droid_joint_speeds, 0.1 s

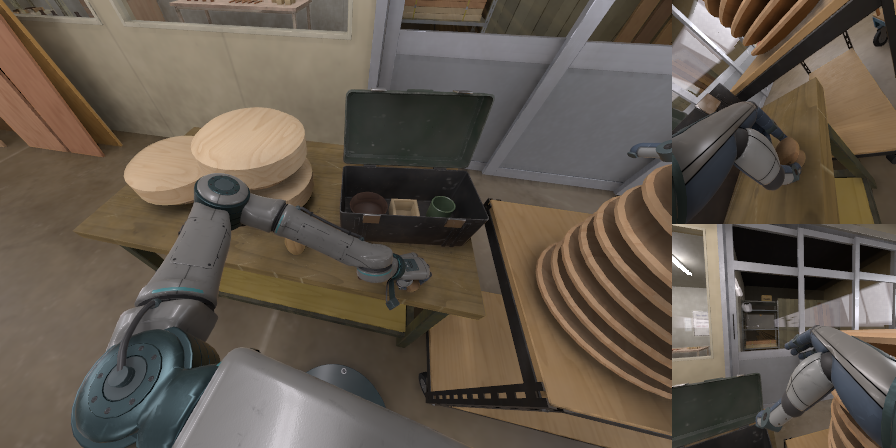R joints 142 94 84 130 -92 -61 96, 487 -251 530, 69 52 -51, 72 -40 56, 93, tips 15 -10 122, 21 103 119, 4 105 123, -13 105 119, -28 101 98. L joints 88 31 66 115 22 39 -129, 446 -96 27, 12 -15 -98, -55 82 -19, 18, tips 15 -20 123, 16 -69 123, 7 -36 87, -8 -31 78, -19 -32 71. Torso joints 761. Camera 121 26 643, 58 21 -79, 34 -94 0

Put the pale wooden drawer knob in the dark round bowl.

[0.00, 0.00, 0.00, 0.00, 0.00, 0.00, 0.00, 0.00, 0.000, 0.000, 0.000, 0.000, 0.000, 0.000, 0.000, 0.000, 0.000, 0.000, 0.000, 0.000, 0.000, 0.000, 0.000, 0.00, 0.00, 0.00, 0.00, 0.00, 0.00, 0.00, 0.97, 0.006, -0.024, -0.018, 0.004, 0.035, -0.010, 0.000, 0.005, -0.016, 0.000, 0.000, -0.020, 0.003, 0.001, -0.011, 0.000]
